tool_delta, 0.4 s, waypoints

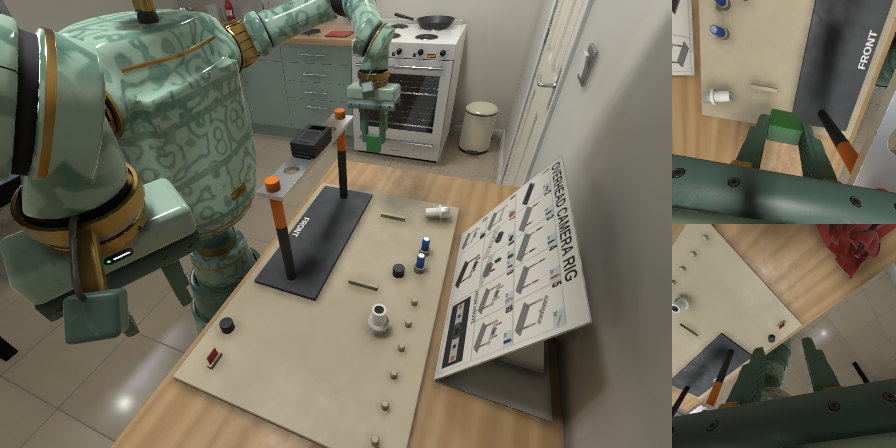R -188 260 199, -13 98 14, -76 -1 -64, 41. L 71 376 767, 1 100 -7, -90 4 43, 33. Base. Camera 632, -3 64 77, 100 5 0

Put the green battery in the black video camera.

R500500500 L567578400504508494489 B500500500
